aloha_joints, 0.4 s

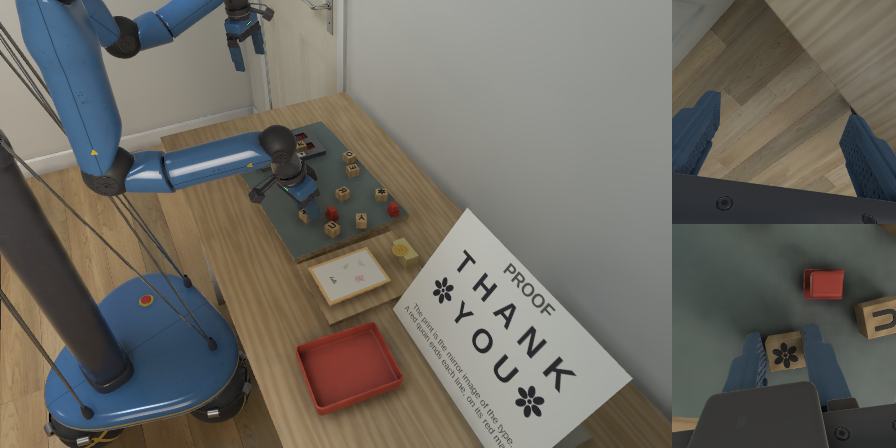R joints 31 -11 110 8 -84 -29, 392 -369 41, 29 -1 -96, -4 -100 0, 33. L joints -7 29 82 2 -106 118, 612 143 159, 9 -4 -100, -93 -35 -7, 94. Torso joints 740. Camera -132 -1029 817, 49 52 -70, 73 -68 0
[-0.124, 0.499, 1.436, 0.031, -1.842, 2.065, 1.00, 0.549, -0.185, 1.918, 0.146, -1.474, -0.507, 0.35, 0.740]

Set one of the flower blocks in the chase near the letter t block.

[-0.124, 0.499, 1.436, 0.031, -1.841, 2.065, 1.00, 0.552, -0.185, 1.927, 0.147, -1.483, -0.508, 0.00, 0.740]
